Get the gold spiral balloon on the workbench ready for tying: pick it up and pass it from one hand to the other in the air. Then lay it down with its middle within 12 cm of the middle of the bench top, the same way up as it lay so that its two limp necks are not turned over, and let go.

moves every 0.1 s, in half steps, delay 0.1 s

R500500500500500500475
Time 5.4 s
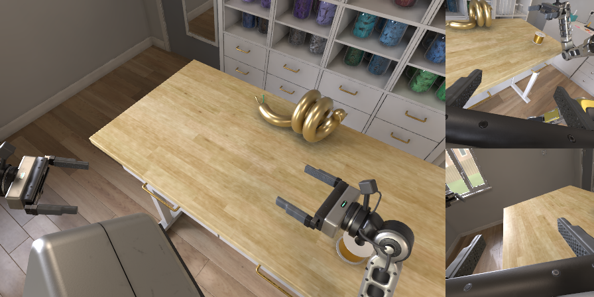C551 R535642332427514566568508573110e562692253 L415642332593535508510497401110e346677282

R505502506
R513504519496502499500
R529510539490506500500
R545514561487510501500
R556518573484512501500
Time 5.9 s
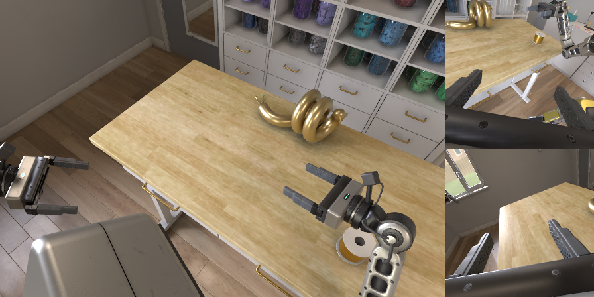C551 R540644338428517568570511571085e564689255 L415642332593535508510497401110e346677282

R560520578484512501500
R560518581484514501500
R562518582483514500500
R563520581483514500500
R563520581484514501500
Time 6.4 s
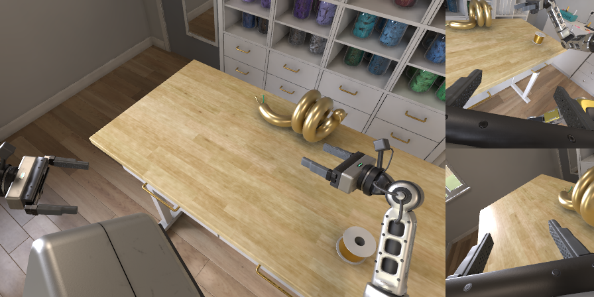C551 R556649360436527572577522560085e572676262 L415642332593535508510497401110e346677282

R556516571486514502500
R544512555490512500500
R537510545492510501500
R533508543492510501500
R532508537493508500500
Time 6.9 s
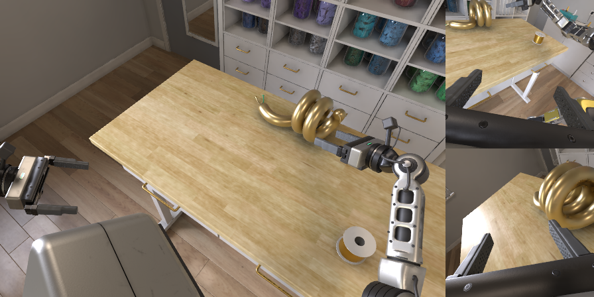C551 R569653376443535574582530549085e577659271 L415642332593535508510497401110e346677282

R533508533494508501500
R530508533494508501500
R528508534493508500500e477514557
R523506533493506500500e474508558
R521506529494506501500e477500550
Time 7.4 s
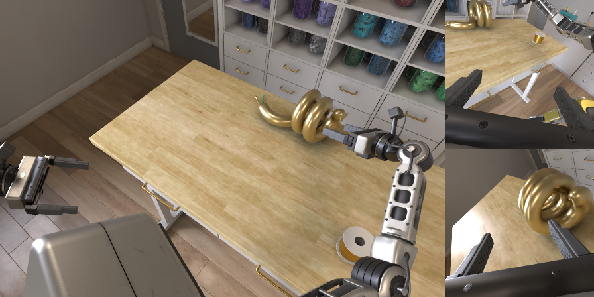C551 R577655385448539576585533541085e574656282 L415642332593535508510497401110e346677282

R517504521e484494533
hold
hold
hold
R491514513497502498500
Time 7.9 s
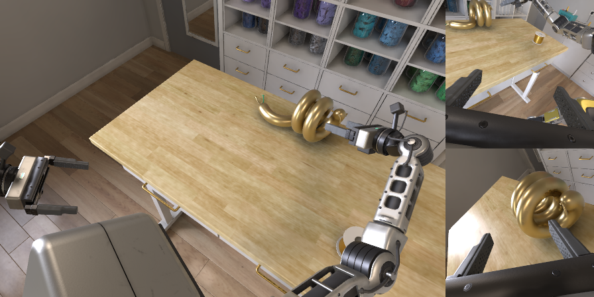C551 R580656389449540576586534539085e570655289 L415642332593535508510497401110e346677282

R481530528495502497500
R470546543492502497500
R467556550491504496500
R464554551493502495500
R467546548495502497500
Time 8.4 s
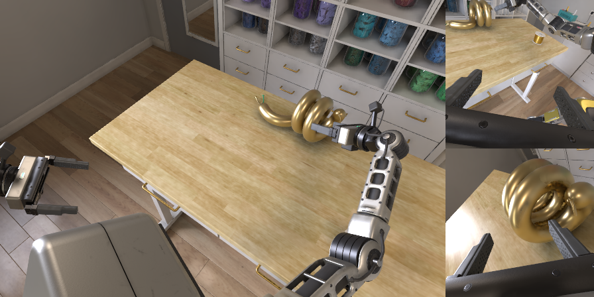C551 R573667399452547575587534535085e566657295 L415642332593535508510497401110e346677282

R471538545
R475530543
R479522534
R484516523
R491508513
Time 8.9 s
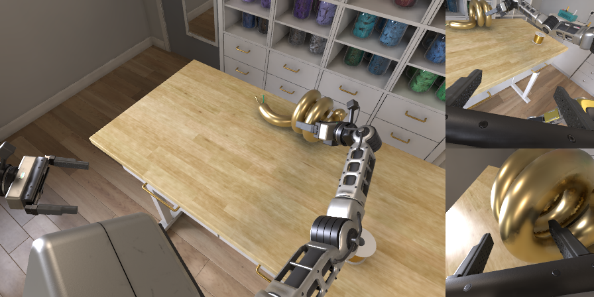C551 R566676410453548574588534534085e557657306 L415642332593535508510497401110e346677282

hold
hold
R503500500498500499460
R503500500498500499460
R500500500500500500470
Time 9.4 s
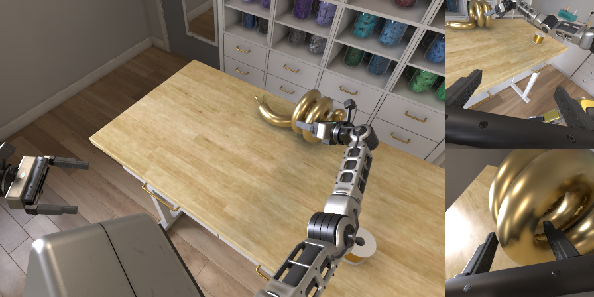C551 R566676411454549574588533534055e556656308 L415642332593535508510497401110e346677282

hold
hold
hold
R500488500 L509498504502500501475
R498474499 L522494510504502501500
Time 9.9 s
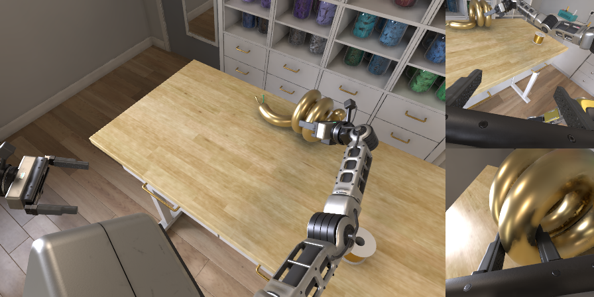C551 R566676411454549574588533533041e556656308 L415642332593535508510497401110e346677282

R495454497 L538490519509504501500
R490440490 L552488527510504502500
R472440478500496500500 L563484532513504502500
R453448462500494500500 L568482535515504503500
R438456449502492501500 L570482536515504503500
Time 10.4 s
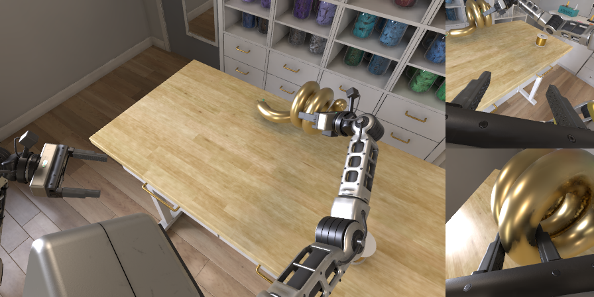C551 R561663407453549573588533535041e559655304 L428639339593536508506507400085e353674291

R428460440502492501500 L568482535515504503500
R421462438499490502500 L568482535515504503500
R421462438499490502500e526500455 L568482535515504503500
R421464438500490500500 L568482535515504503500
R421464438500490500500 L569482534515504503500
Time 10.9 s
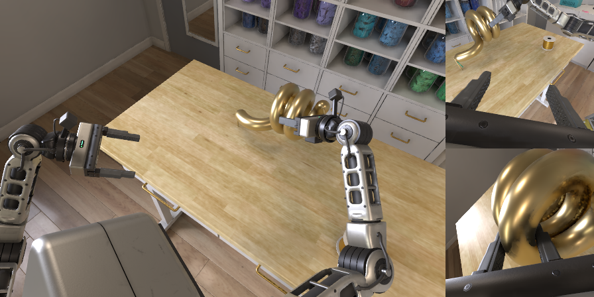C551 R541652391447549569585533541041e570658290 L447634349592538509501520402085e366666302

R423462439500490503500 L569482534515504503500
R424462437500490503500 L568482535515506503500
R424462437500490500500 L568482535515506503500
R425464440500492500500 L568482535515504503500
R426464441500492500500 L564482535515504503500
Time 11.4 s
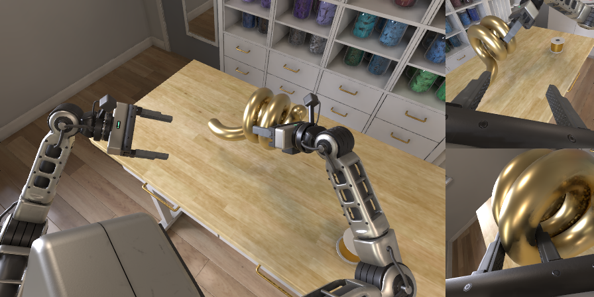C551 R520642374442549565581533548041e574653281 L466629358591540509494534406085e381656310

R433466446499492502500 L557484530513504502500
R450474460500492503500 L543490523509502501500
R467484474 L527494514506500502500
R485492487500498500500 L511496508
hold
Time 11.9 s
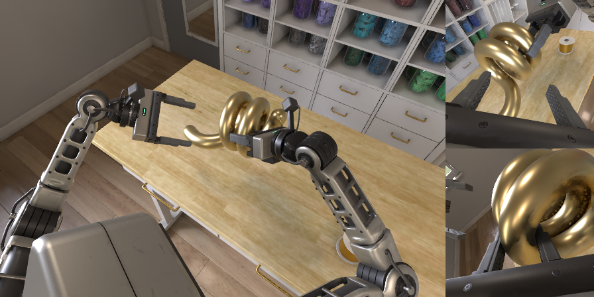C551 R506635363438548562578534552041e575651281 L478626364591541510491542410085e393647313

hold
hold
hold
L500500500
hold
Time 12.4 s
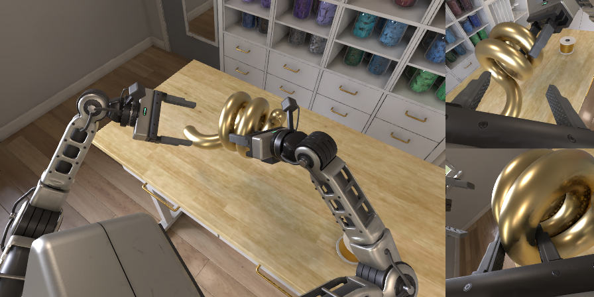C551 R506635362438548562578534552041e574651282 L478626364591541510491542410085e393647313

hold
hold
hold
hold
hold
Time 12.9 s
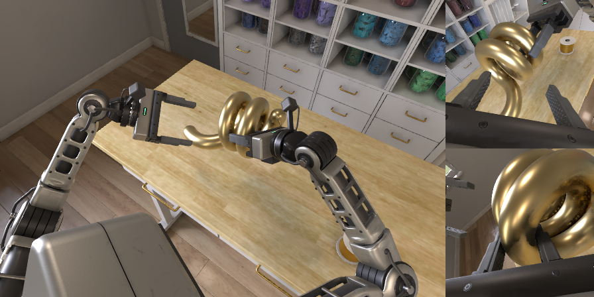C551 R506635363438548562578534552041e574651282 L478626364591541510491542410085e393647313

hold
hold
hold
hold
hold
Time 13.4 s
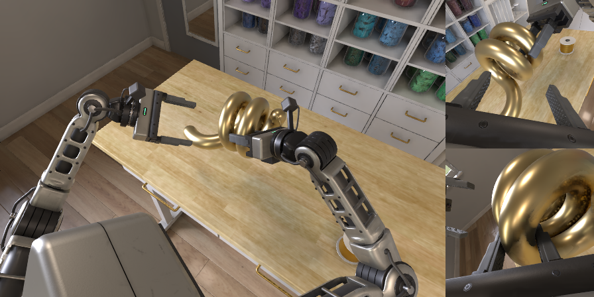C551 R506635363438548562578534552041e574651282 L478626364591541510491542410085e393647313

hold
hold
L510512500500502497500
L522526500497502493500e517526500
L535542502497500491500e521540498
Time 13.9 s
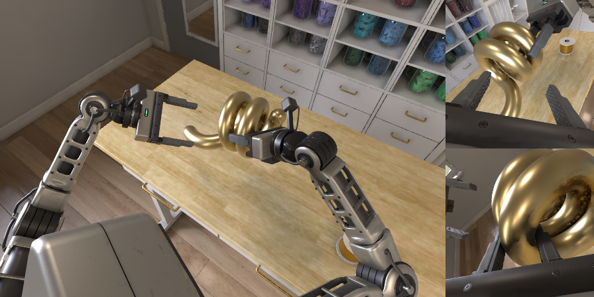C551 R506635362438548562578534552041e574651282 L480628364591540509491542410085e394647313

L544552504495498489500e523546494
L548556502494500488500
L548554502495500489500
L548544502497500491500
L548532504
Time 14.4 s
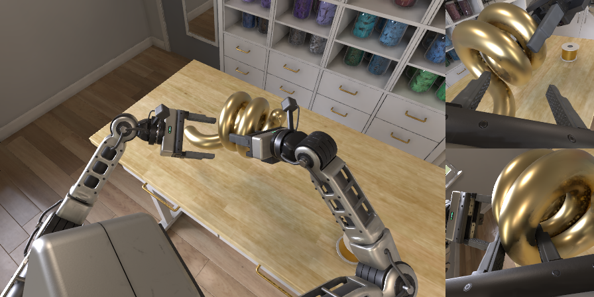C551 R506635363438548562578534552041e574651282 L492642365595531508496538408085e401659311

L548522504
L547516503
L537512504
L525508503
L512504501
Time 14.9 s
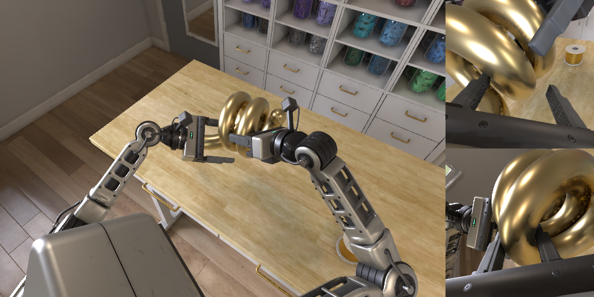C551 R506635363438548562578534552041e574651282 L504647366595530508496538408085e410659310

hold
hold
L500500500500500500460
L500500500500500500460
L500500500500500500461
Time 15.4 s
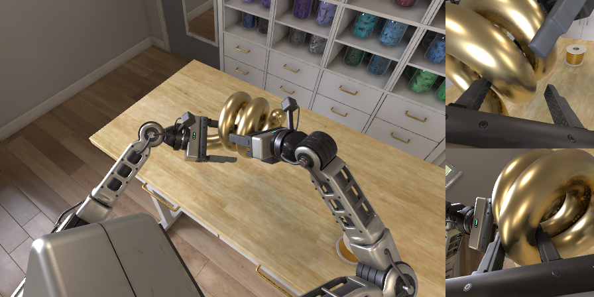C551 R506635363438548562578534552041e574651282 L505647366595530508496538408064e411659310

hold
L500500500500500500497
hold
hold
hold
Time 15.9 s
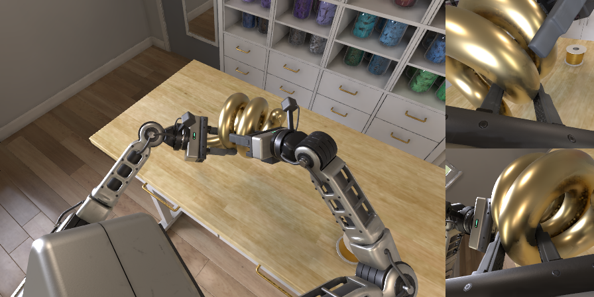C551 R506635363438548562578534552041e574651282 L505647366595530508496538408040e411659310

hold
hold
hold
hold
hold
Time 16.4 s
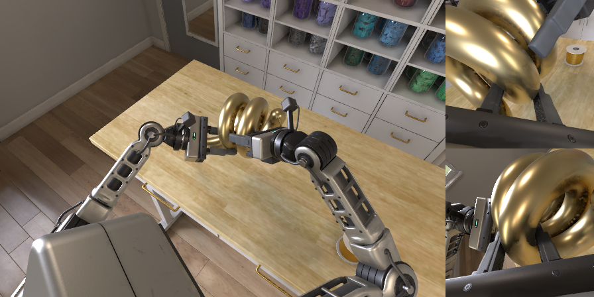C551 R506635363438548562578534552041e574651282 L505647366595530508496538408040e411659310

hold
R500500500500500500534
hold
hold
hold
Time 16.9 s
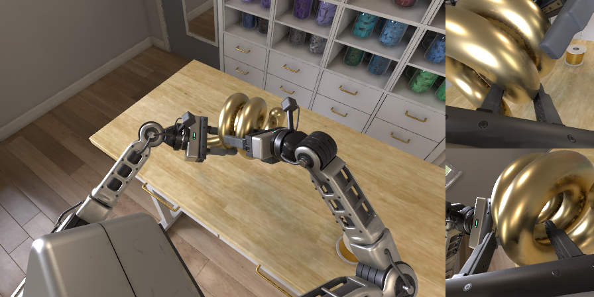C551 R506635363438548562578534552075e574651282 L505647366595530508496538408040e411659310

R502498497
R511490488
R524482476
R538472463 L500498500
R543464452e525408405 L500504500
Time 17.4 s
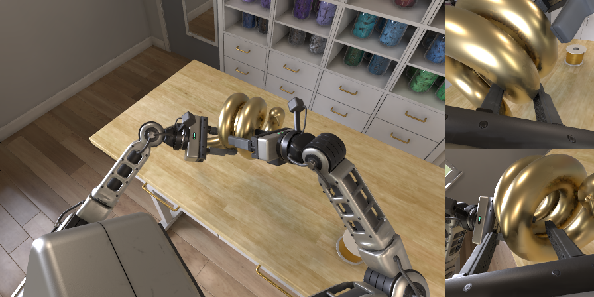C551 R510632359438548562578534552075e576648278 L505647366595530508496538408040e411659310

R542456444e514394385 L498518499498498503500
R538452439e501422401 L497540500496498509500
R526452435e497462424 L496566502497496515500
R517458441e495478445 L496586502496496519500
R509470455e496490463 L497592500495496521500
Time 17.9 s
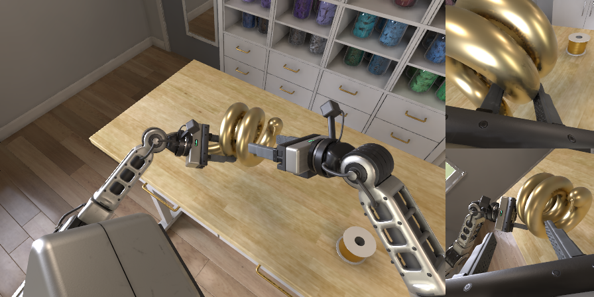C551 R519620343438548562578534552075e579628252 L504658366592538509495535407040e410661309

R504482473e498496479 L501586498493496520500
R501494488 L510574500495496514500
L520558499499498509500
L528544498499500504500
L533536498
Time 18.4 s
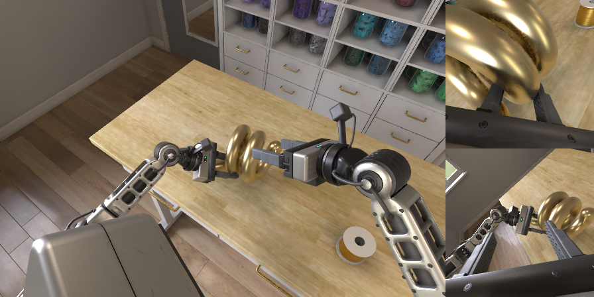C551 R520616338438548562578534552075e578627247 L507678366586550510493531405040e412666307

L533532498
L528528498
L520518499e516488499
L512510501e506486502
hold
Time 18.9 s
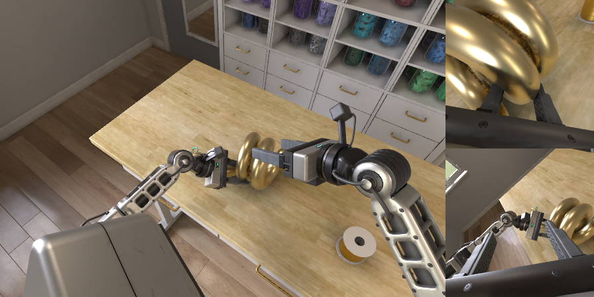C551 R520616338438548562578534552075e578627247 L514685366586550510493531405040e420664306

hold
hold
L500502500
hold
L500500500500500500540
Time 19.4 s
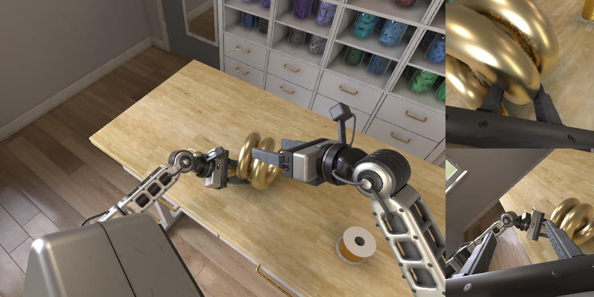C551 R520616338438548562578534552075e578627247 L514686366586550510493531405040e420664306

L500500500500500500540
L500502500500500500536
L500500500
L496496499
L488492499
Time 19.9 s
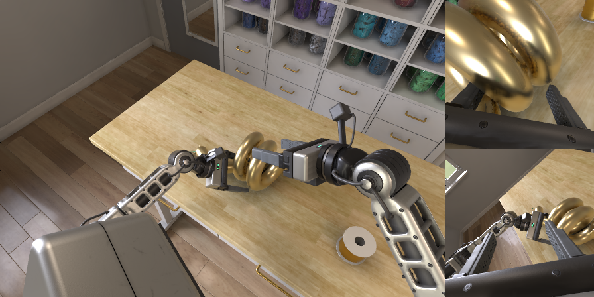C551 R520616338438548562578534552075e578627247 L514686366586550510493531405085e420664306

L475488497
L462478495
L451472493
L444468493
L442466489
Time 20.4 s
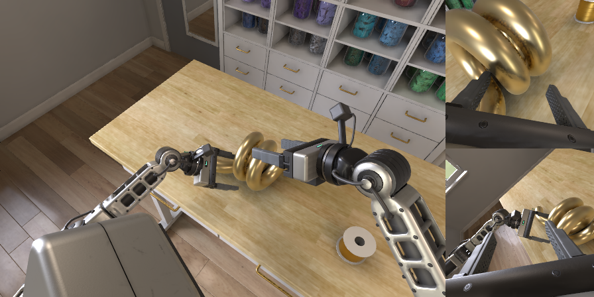C551 R520616338438548562578534552075e578627247 L505680365586550510493531405085e410666308

L441462486
L443460480
L446458477
L456464479
L469474485
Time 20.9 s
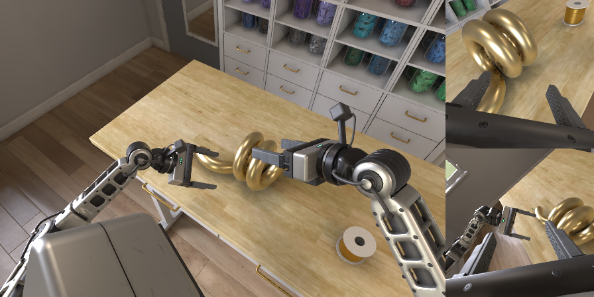C551 R520616338438548562578534552075e578627247 L489670360586550510493531405085e393667309

L484488491
L495496497
hold
L500500500
hold
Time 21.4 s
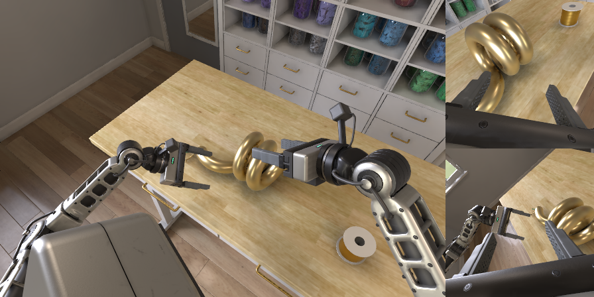C551 R520616338438548562578534552075e578627247 L486667358586550510493531405085e388667308

hold
hold
hold
hold
hold
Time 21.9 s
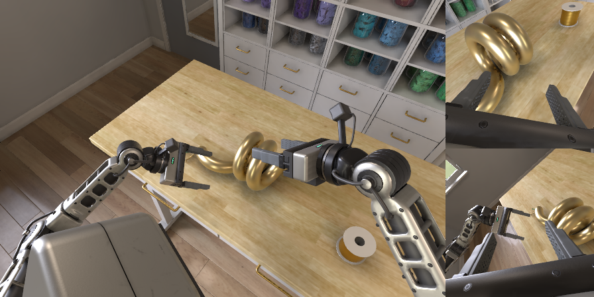C551 R520616338438548562578534552075e578627247 L486667358586550510493531405085e388667308

hold
hold
hold
hold
hold
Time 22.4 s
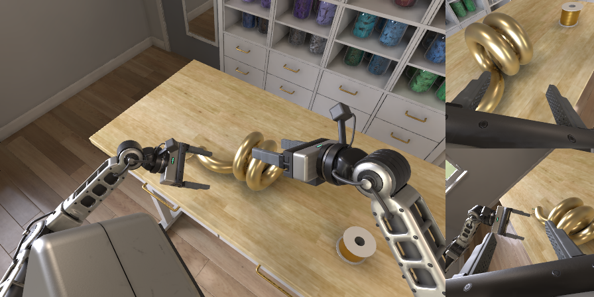C551 R520616338438548562578534552075e578627247 L486667358586550510493531405085e388667308

hold
hold
hold
hold
hold
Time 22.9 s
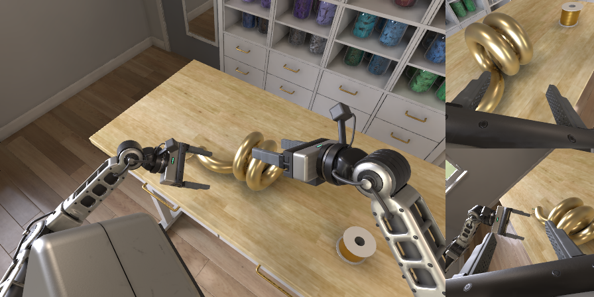C551 R520616338438548562578534552075e578627247 L486667358586550510493531405085e389667308

done
